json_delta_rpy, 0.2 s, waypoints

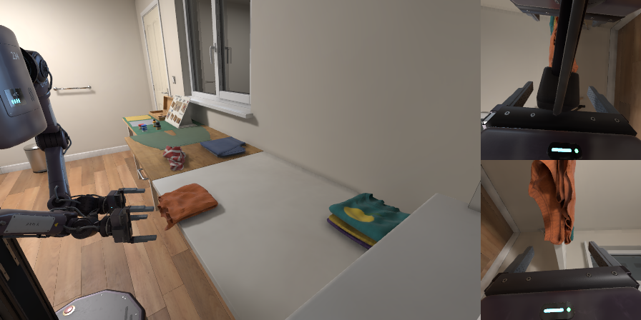R 372 -43 805, 98 -20 -8, 8 2 100, 110. L 341 100 805, 98 -20 -8, -9 -2 -100, 110. Base. Camera 445 -731 1305, 33 86 -39, 93 -36 -1

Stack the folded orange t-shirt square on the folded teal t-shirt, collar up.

{"right": {"position": {"x": 16.7, "y": -2.7, "z": 0.6}}, "left": {"position": {"x": 17.1, "y": -4.1, "z": 0.5}}, "base": {"forward": 0.2, "left": -0.1, "turn_left": 0.0}}
